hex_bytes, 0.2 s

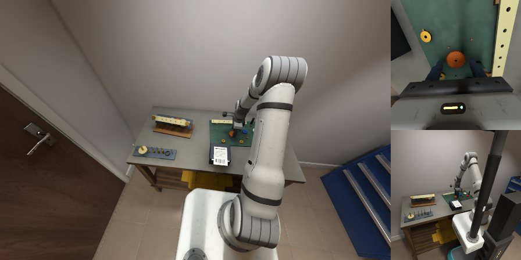R 261 695 552, 0 100 0, 15 0 99, 66. Base. Head 8 51. Camera 746, 0 77 63, 100 0 0

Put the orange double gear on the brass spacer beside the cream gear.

7FF7FF8AE800800800670800800800800800
